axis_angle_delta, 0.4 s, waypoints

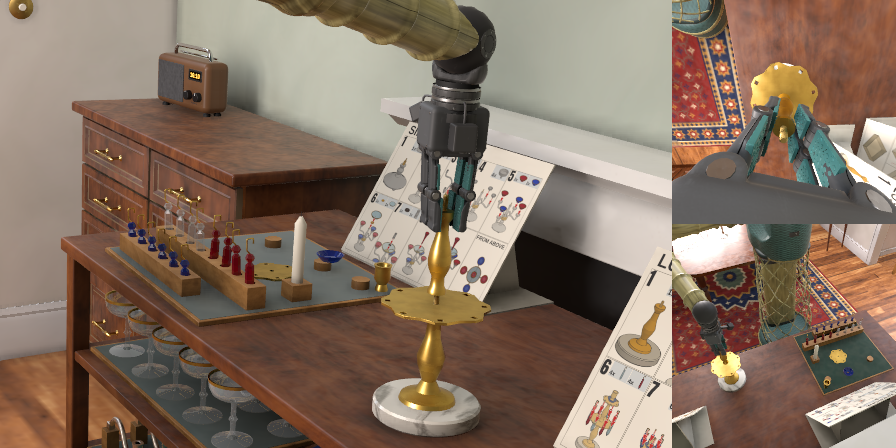R 743 -555 289, 0 0 -100, 97 -25 0, 22. Base. Camera -111 -1728 657, 49 83 -26, 87 -49 7

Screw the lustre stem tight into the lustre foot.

position: 0.0 0.0 -0.2; rotation: -0.12 0.93 -0.34 0.5; gripper: 0.0
base: 0.0 0.0 -0.1
